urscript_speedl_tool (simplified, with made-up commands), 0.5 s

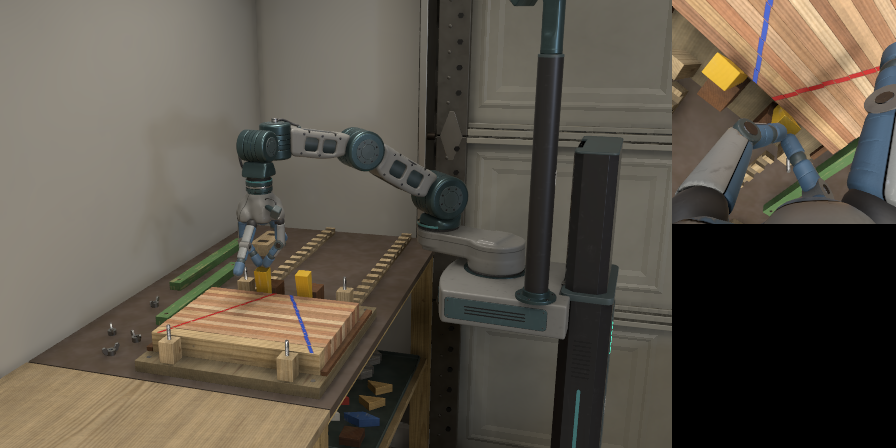R -175 533 1584, 0 100 0, -95 0 32, 0, tips 0 -9 158, 125 0 138, 0 8 158, -124 0 138. Base. Camera 679, 0 27 96, 100 1 0

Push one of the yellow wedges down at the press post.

speedl(in_tool([-0.008, 0.000, 0.042, 0.00, 0.00, 0.00]), a=5)
rq_move(255)
set_thumb([0.000, 0.015, -0.010])
set_index([-0.022, 0.000, 0.017])
set_middle([0.000, -0.021, -0.013])
set_ring([0.022, 0.000, 0.017])
set_base([0.000, 0.000, 0.000])
